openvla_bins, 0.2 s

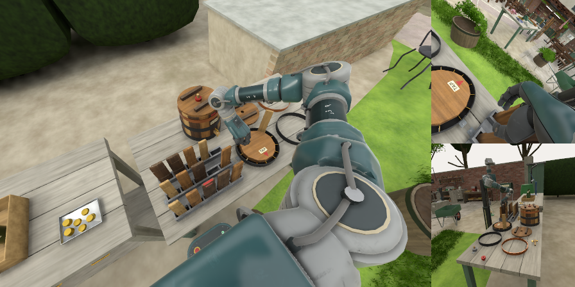R 110 -22 714, 2 52 86, 75 55 -35, 31, tips 15 24 124, 24 70 125, 7 70 125, -10 40 66, -21 39 60. Base. Head -31 58. Camera 835, 0 -53 -85

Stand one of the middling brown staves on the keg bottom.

95 149 127 128 149 165 85 128 128 128 128 128 128 128 128 128 128 128 128 128 128 128 128 128 128 128 128
